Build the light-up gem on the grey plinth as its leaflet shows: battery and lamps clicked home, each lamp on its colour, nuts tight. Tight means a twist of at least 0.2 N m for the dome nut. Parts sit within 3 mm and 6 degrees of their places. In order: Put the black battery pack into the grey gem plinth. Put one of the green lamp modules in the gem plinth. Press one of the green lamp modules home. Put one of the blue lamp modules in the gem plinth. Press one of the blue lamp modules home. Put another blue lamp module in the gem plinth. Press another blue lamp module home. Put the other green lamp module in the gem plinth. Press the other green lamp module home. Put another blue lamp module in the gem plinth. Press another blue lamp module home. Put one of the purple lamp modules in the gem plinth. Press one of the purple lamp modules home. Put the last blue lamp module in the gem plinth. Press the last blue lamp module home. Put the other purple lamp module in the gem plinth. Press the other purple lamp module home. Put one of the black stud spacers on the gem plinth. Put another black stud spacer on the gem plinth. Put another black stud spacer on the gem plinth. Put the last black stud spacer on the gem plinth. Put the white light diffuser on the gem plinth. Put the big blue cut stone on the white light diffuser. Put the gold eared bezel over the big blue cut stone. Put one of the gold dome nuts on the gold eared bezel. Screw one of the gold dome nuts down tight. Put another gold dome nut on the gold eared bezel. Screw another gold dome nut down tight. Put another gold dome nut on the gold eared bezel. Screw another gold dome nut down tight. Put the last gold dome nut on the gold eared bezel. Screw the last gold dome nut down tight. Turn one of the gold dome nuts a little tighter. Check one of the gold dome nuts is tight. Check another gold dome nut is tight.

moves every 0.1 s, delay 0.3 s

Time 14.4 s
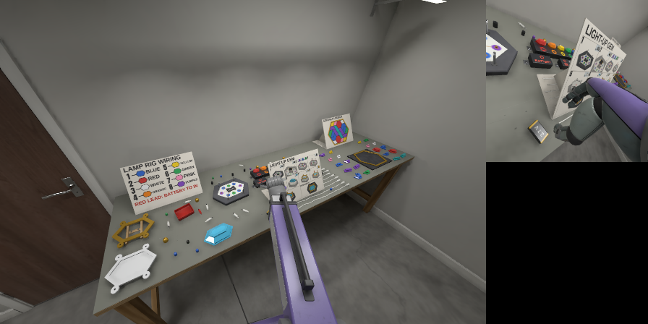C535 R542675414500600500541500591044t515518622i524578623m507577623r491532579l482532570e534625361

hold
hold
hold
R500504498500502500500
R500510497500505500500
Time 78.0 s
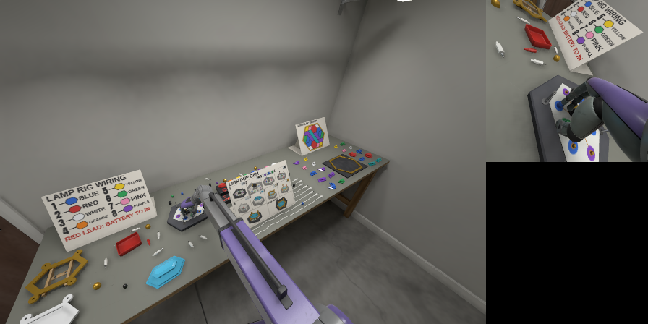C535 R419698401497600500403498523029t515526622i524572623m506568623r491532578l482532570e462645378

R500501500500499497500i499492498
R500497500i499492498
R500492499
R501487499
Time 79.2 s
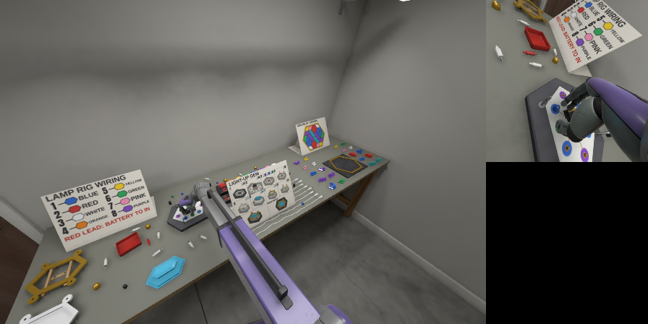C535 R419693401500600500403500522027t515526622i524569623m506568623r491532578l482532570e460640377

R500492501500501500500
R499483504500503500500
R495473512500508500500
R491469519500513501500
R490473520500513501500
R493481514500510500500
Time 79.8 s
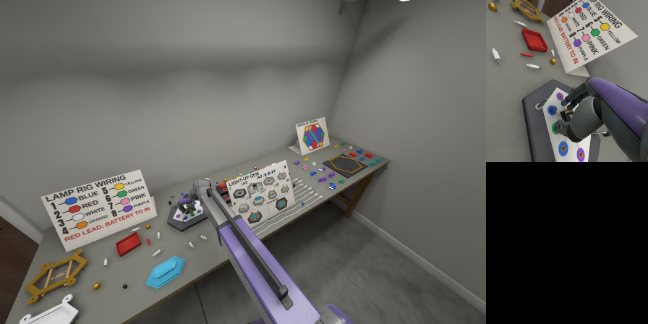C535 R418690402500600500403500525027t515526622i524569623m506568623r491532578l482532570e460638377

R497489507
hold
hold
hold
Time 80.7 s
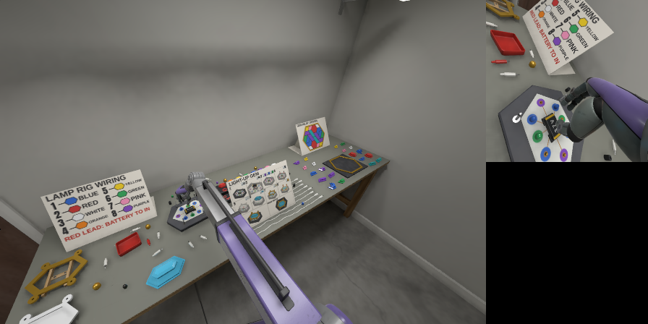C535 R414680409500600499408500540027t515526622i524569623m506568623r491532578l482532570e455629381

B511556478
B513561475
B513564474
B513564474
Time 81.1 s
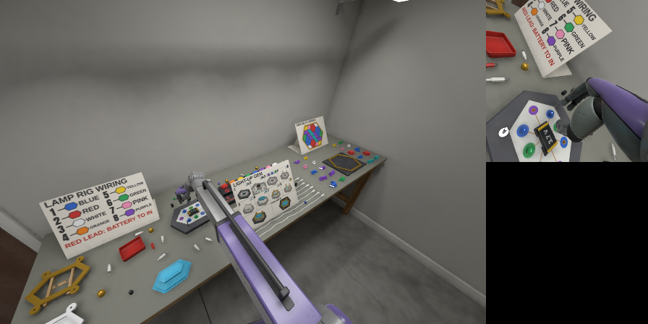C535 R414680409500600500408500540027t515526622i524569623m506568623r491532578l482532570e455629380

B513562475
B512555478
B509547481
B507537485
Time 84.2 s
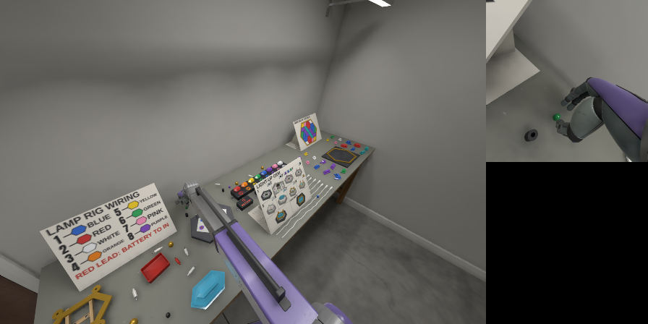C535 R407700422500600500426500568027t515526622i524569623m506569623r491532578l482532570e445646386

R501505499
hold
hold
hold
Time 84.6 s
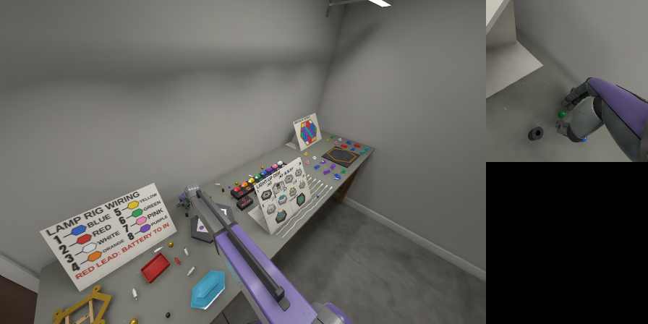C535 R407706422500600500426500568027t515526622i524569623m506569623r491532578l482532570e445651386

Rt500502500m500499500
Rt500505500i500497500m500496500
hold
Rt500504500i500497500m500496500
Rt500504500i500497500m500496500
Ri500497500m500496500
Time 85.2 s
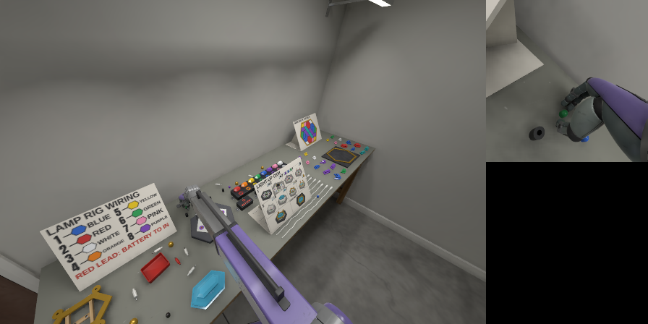C535 R407707422500600500426500568025t515528622i524568623m506567623r491532578l482532570e445652386

Rt500503500i500497500m500496500
Rt500504500i500496500m500496500
Rm500496500
Rt500501500i500497499m500499500
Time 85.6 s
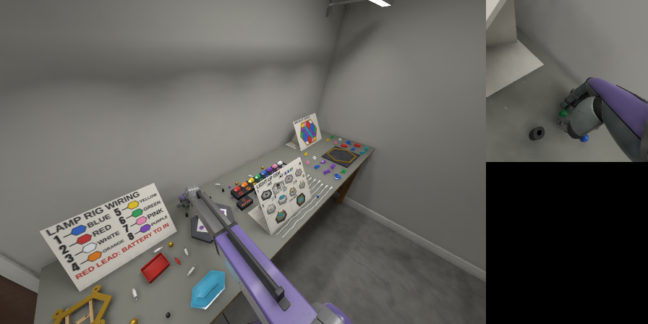C535 R407707422500600500426500568015t515533622i524564623m506562623r491532578l482532570e445652386

Rt500498500i500496499m500501500
Rt500504499i499499500m500497499
Rt500509497i499498500m500495498r500499496l501500498
Rt501511496i499498499m500494497l501499496
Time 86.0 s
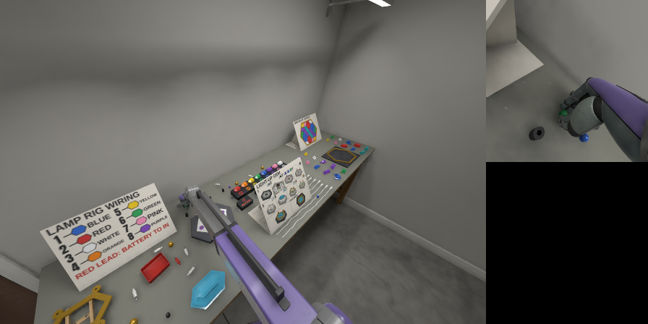C535 R407707422500600500426500568009t515535622i524560622m506559623r491532578l482532570e445652386

R502497499t500508497m500495498r501499496l502499496
R502492499500501501500i499497499r501499496l502499496
R504486499500502501500m500494498r500499496l501500496
R510481496501508500500r500499496l501499496
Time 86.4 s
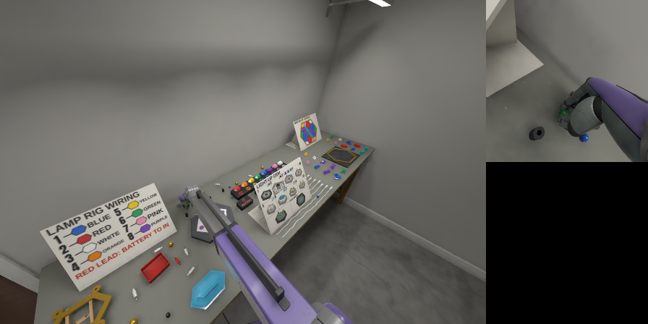C535 R407707422500600500426500568007t516537621i523559622m506559623r491531576l482532568e445652386

R518480493501513500500r500499496l501499496
R523483490500518500500t500507498r500499496l501500497
R526486490500520500500t500508497r500499496
R526489490500521500500t500510497i500496499m499494497r500499496l500500498
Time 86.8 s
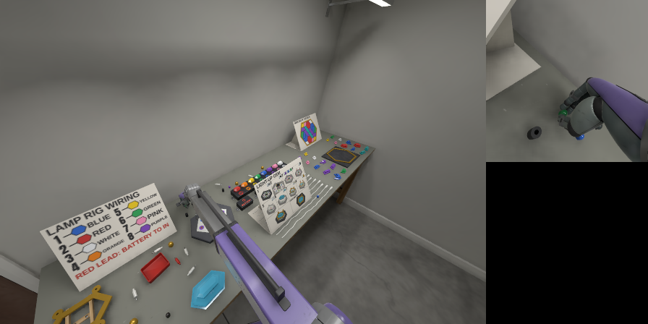C535 R408704422499600500428500569007t516537621i523559622m506559623r492530573l484531563e446648385

R526490490500521500500t500511496m499493497r500499496l500500498
R526491490500521500500r500500496
R526491489500521500500i499496499l500501499
R525492488500521499500r500500497
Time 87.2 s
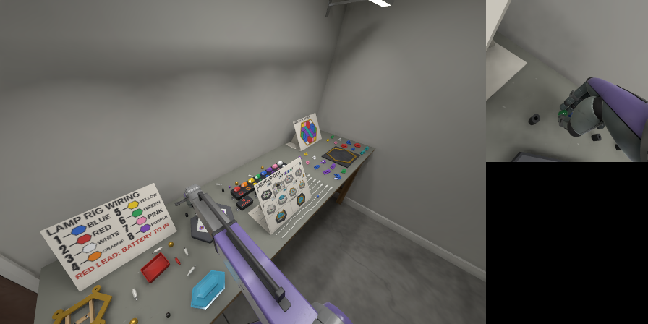C535 R418697418499600500449499586007t516537622i523558622m506558623r492529568l484530559e451644376

R525493487500521499500
R525494487500520499500
R525494487499521500500
R525495487499521500500
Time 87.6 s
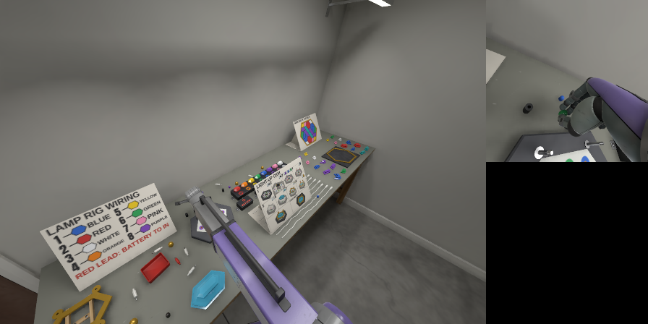C535 R427694414499600501475499597006t516537621i523558622m506558623r492528565l483531556e454641368

R524496486500521499500
R524498486500520499500
R522501486500519499500
R517506489499515500500
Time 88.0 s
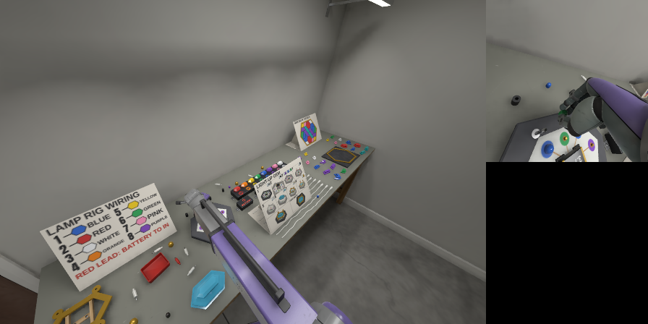C535 R437692410499600500503500600006t516537621i523558622m506558623r492528565l483531556e456639362

R511508493499510500500
R506507497t499508497i500497499r500501498
Rt499506498i500498500m500495498
R501500499500500499500
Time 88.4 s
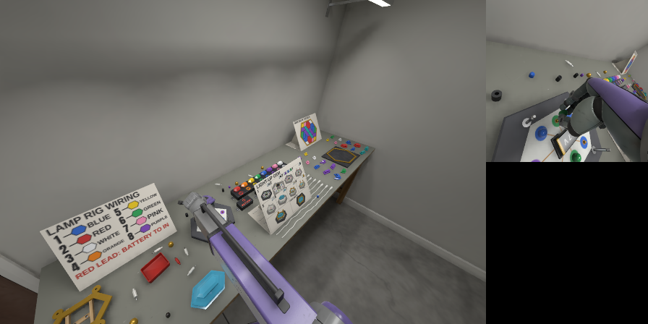C535 R445693405499600501527500596006t516537621i523558622m506558623r492528565l483531556e457639357

hold
Rl500500502
hold
hold
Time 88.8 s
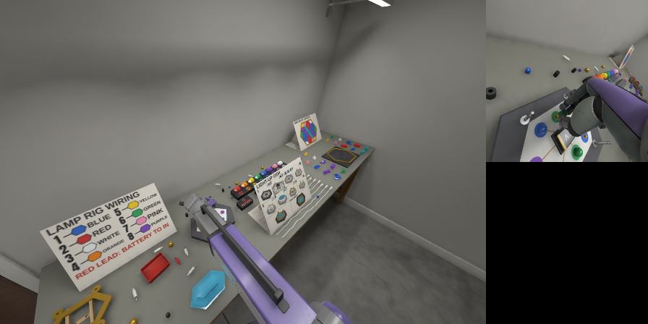C535 R446695404499600500531500595006t515537622i524558622m506558623r492529564l483531556e457641357

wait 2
R501503500
R501507500
R501509500
R501507500
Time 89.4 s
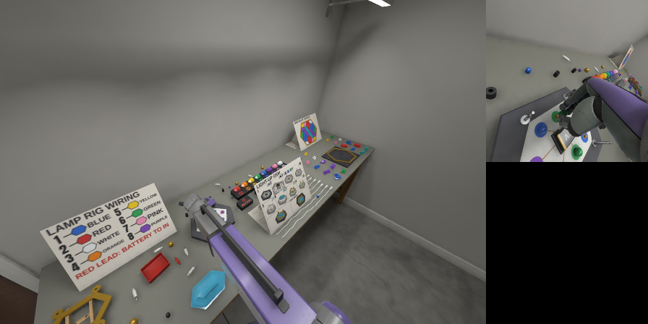C535 R446695404500600500531500595006t515537622i524558622m506558623r492529564l483531557e457641357

R501505500
R501503500
hold
R501500499
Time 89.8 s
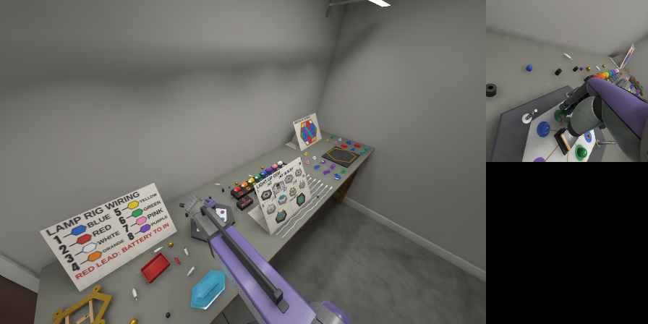C535 R446698404500600500531500595006t515537622i524558622m506558623r492529564l483531557e457644357

hold
hold
R501501500t499511496i499496499m500493497r499500499l501500501
Rt500513495i499495499m500491497
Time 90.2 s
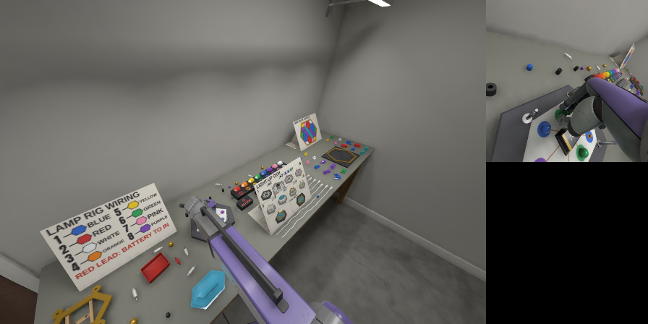C535 R446699404500600500531500595006t515537622i524558622m506558623r492529564l483531557e457644357

R501502500t500515494i499494498m500491496
R501504499t501516493i499494498m499490495l501500500
R501506499t501518493i499493498m499489495
R501507499t501519492i498493498m499488495
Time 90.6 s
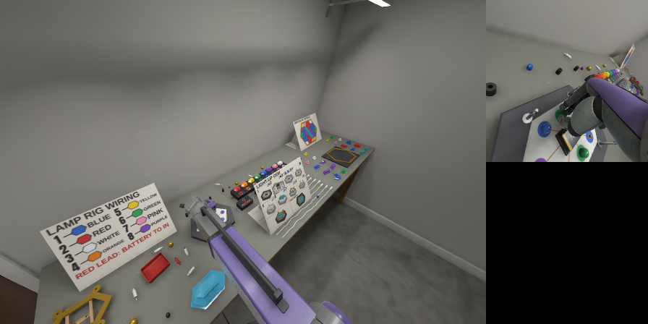C535 R446699404500600500531500595006t515537622i524557622m506558623r492529564l483531557e457645358

R501506500i498492498
Rm499488494
R501502500t501518493
R501499500
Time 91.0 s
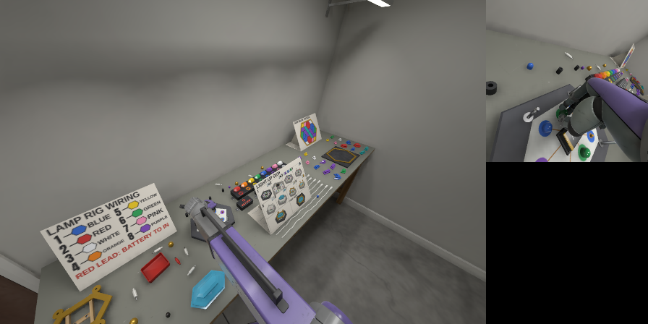C535 R446700404500600501531500595005t515538621i524557622m506558623r492529564l483531557e457646358

R501498500t501517493i499494498m501490495
hold
R501498499t501516493m501491496
Rt501513495i499496499m500492497
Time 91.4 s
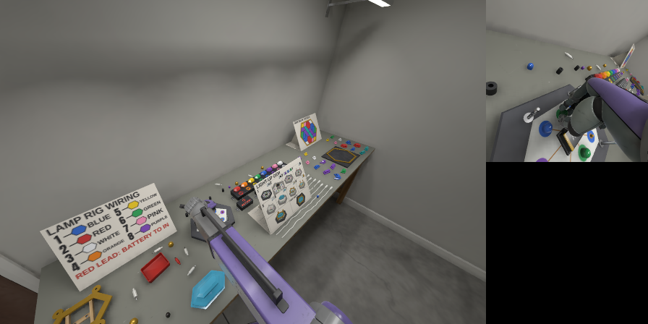C535 R446700404500600500531500595004t515537622i523556622m505557622r492529564l483531557e457645358

Rt500510496i499498499m499493497
R501499500t500509497
Rt500507497i499499499m499493497
Rt500504499i500499500m500497499r500500499
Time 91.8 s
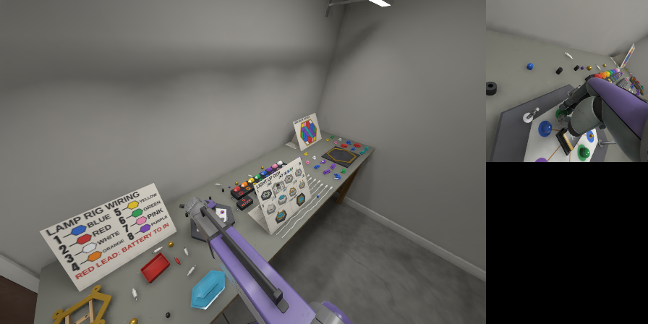C535 R446699404500600500531500595005t515537622i524557622m507558623r492529564l483531557e457645357

R501499499500501501500t500501500m501500500r500500501l499500500
Rt501500500i501500500m501501500r499500500l499500500
Rt500500499i500501500r499500500l501500500
R501496500500499500500t500499499i500501500m500501499r500500499l501500500
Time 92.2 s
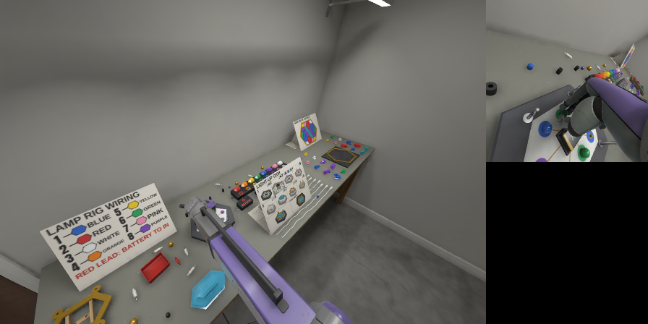C535 R446699404500600500531500595006t515537622i523557622m506558623r492529564l483531557e457645357

R501489500i499502501m500501500
R502484495t500495500i500505501m500505500r500500501l500500501
R503485486t500492500i500509501m500508500r500501507l500500505
R504492483t500492501i500508501r500501506l500500509
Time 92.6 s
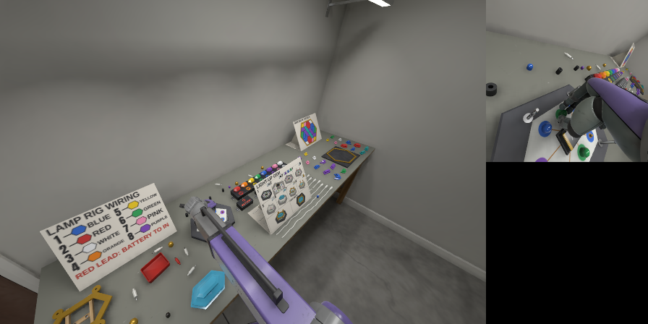C535 R446699404499600500531500595009t515535621i524558622m507560623r492529564l482531556e457645357

R503501488i500505500
R502509494r500501503l500500506
R501511497r499501503l501500505
R501511497i500501500r499501503
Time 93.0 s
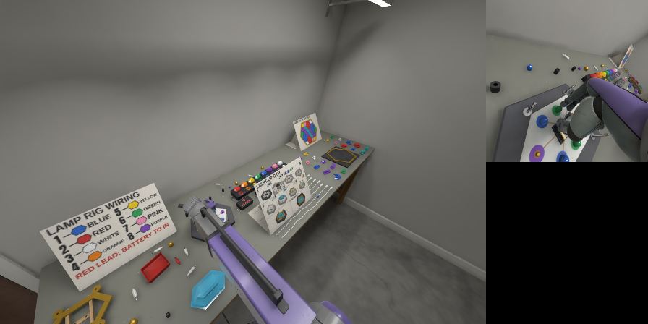C535 R447694400499600500530500595025t515528622i524567623m507568623r492529570l482531563e458641354

R500513497r499501503l500501502
R500513498r500501503l500501502
R501510500i499496499
R501510500r500500502l501501502
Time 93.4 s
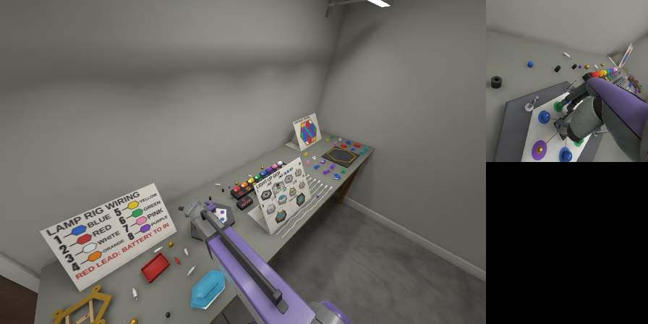C535 R446697399499600501531499595028t515526622i524571623m507568623r492531574l482530567e458643352

R499510499i499495499
R498510497
R499510496i500494500l500501501
R501510496
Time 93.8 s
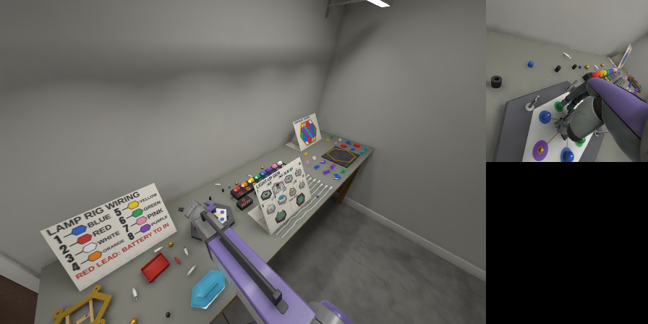C535 R446698399499600503530498595028t515526622i524571623m507568623r491531578l482532570e458644352

R503510498i500491499
R503510500i499490499
R501510500i498489498
R500508500i498489498
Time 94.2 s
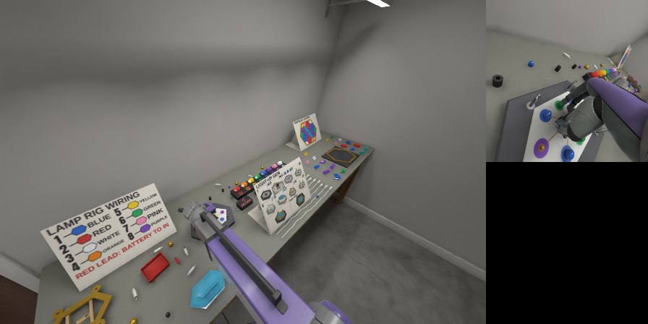C535 R446698399499600503531497595030t515526622i525573624m507568623r491531578l482532570e458644351

R500504500i498489498
R500500501
R501497501i498489498
R501493501
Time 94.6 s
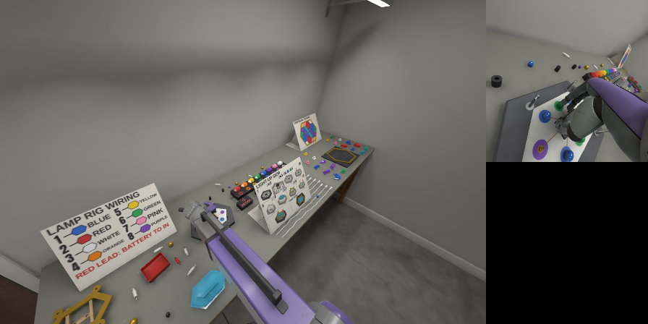C535 R446698399499600503531497595029t515526622i524571623m507568623r491531578l482532570e458644351

R501488500
R501487500i500502501
R502491500i501507501
Ri501507501
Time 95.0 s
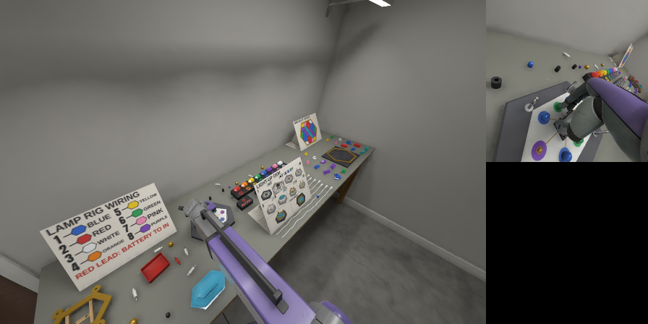C535 R447696399499600501531499595024t515526622i523563622m507568623r491531578l482532570e458642352

hold
hold
hold
hold
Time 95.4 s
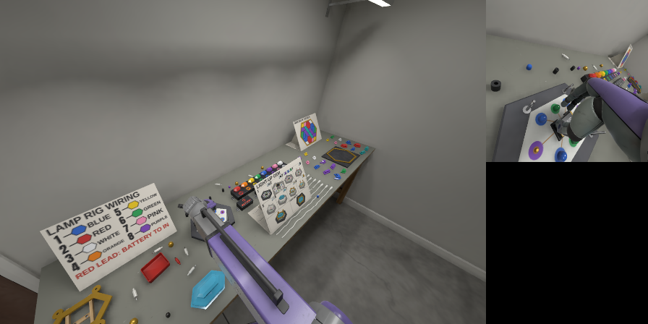C535 R447693399499600500531500595026t515526622i523567622m507568623r491531578l482532570e459640352

hold
R500500500
hold
hold
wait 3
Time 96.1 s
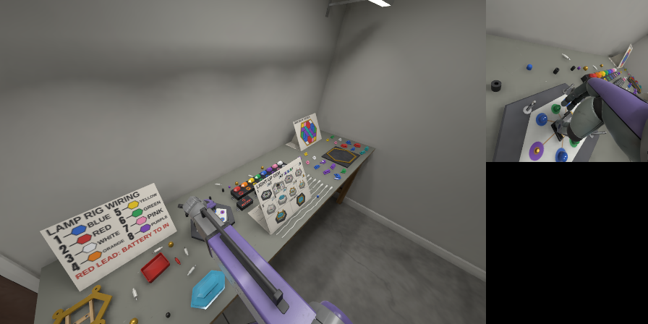C535 R447693399499600500531500595027t515526622i524568623m507568623r491531578l482532570e458640353

hold
R502503499
R502507499
R502509499
R501509499
R500509498
R500509497
R500511496
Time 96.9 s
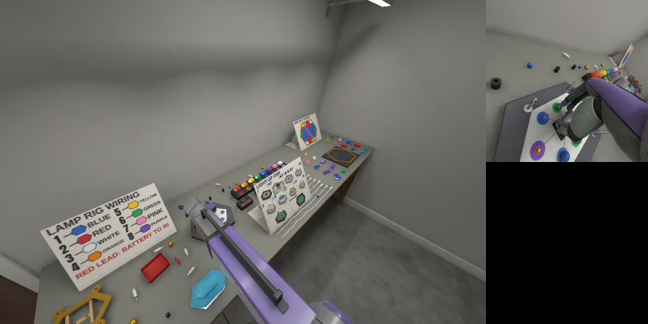C535 R447696399499600500531500595027t515526622i524568623m507568623r491531578l482532570e458642352

R500513497
R501513499498500499500
R501513500i500498500
R499513500i500497500
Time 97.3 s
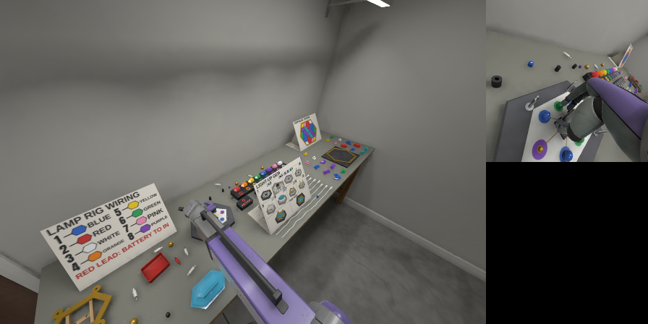C535 R446697399499600502531498595028t515526622i524570623m507568623r491531578l482532570e458644352

R498513499
R499513497
R500513496
R502513497i500496500
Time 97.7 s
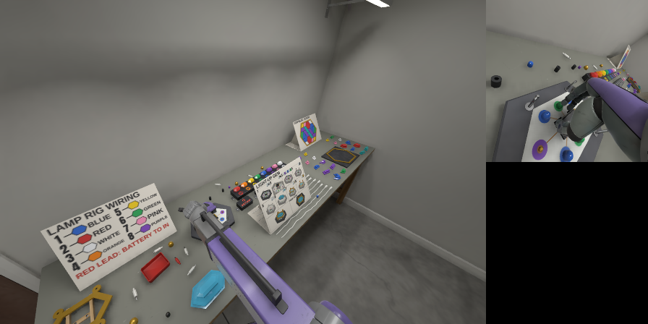C535 R446697399500600503531497595028t515526622i524570623m507568623r491531578l482532570e458644352

R503513499
R502513501i499493500
R500512501i498493500
R499508502i498493499
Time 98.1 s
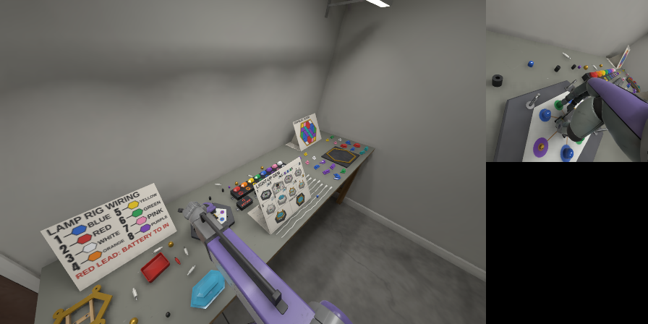C535 R446697399500600504531496595029t515526622i525572623m507568623r491531578l482532570e458644351

R500504502i498493499
R501500502i499494499
R501497502i499494499
R501491501i499495499
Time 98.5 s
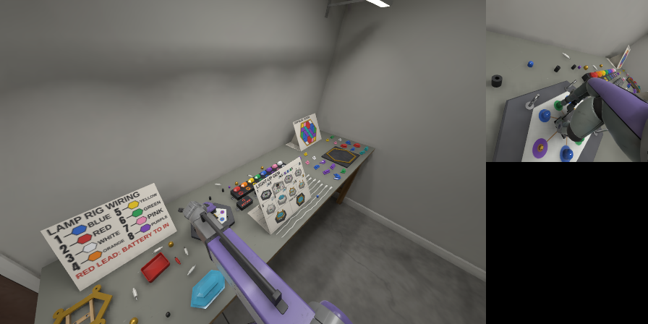C535 R446697399500600504530497595028t515526622i524570624m507568623r491531578l482532570e458644351

R501487500
R502488500i501503500
Ri501505500
hold
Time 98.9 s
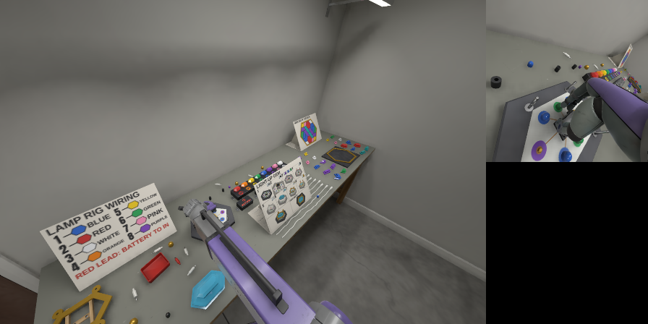C535 R447696399500600501531499595025t515526622i523564623m507568623r491531578l482532570e458642352

hold
hold
hold
hold
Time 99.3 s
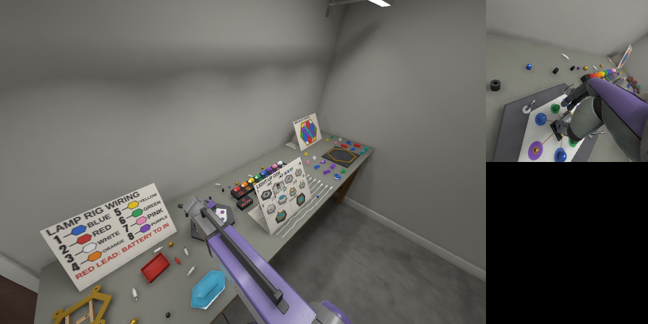C535 R447693399500600500531500595027t515526622i523567623m507568623r491531578l482532570e458640352

hold
R499496502
R495492507
R486493518500502500500
R477497529
R471501537500503500500
R468503540500503501500
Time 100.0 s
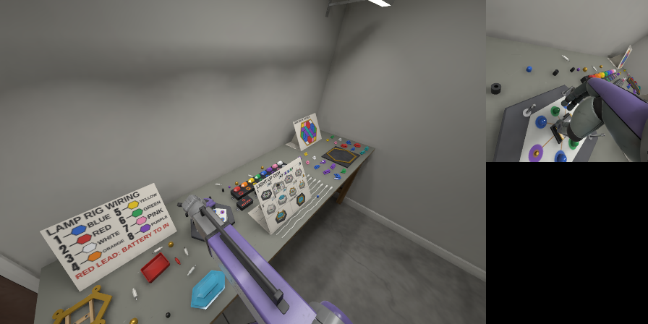C535 R445692401500600500531500595027t515526622i524568622m507568623r491531578l482532570e457639354

R468504541500503501500
R468505540500503501500
R470507538501503500500
R473510534501503500500
